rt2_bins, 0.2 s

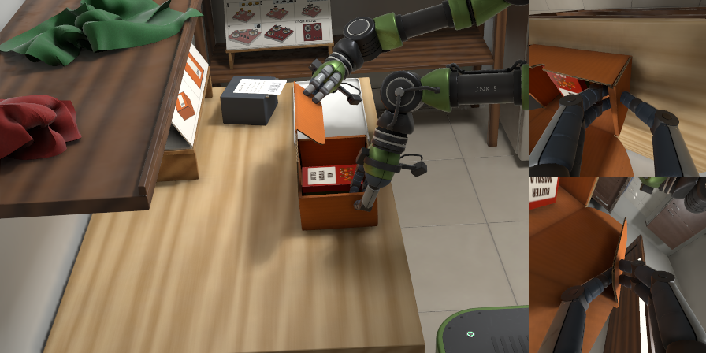R 519 -51 190, 34 94 8, -64 17 75, 0, tips 0 -7 145, 12 8 146, -12 7 146. L 439 138 65, 32 -34 -88, 12 94 -32, 4, tips 0 11 144, 12 -10 147, -12 -10 147. Base. Camera 525 1422 912, 6 -85 -52, -100 -2 -8

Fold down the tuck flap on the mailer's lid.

0 124 128 135 142 183 141 255 128 128 128 128 129 129 128 127 127 128 128 128 128 128 128 255 128 128 128 128 128 128 128 128 128 128 128 128
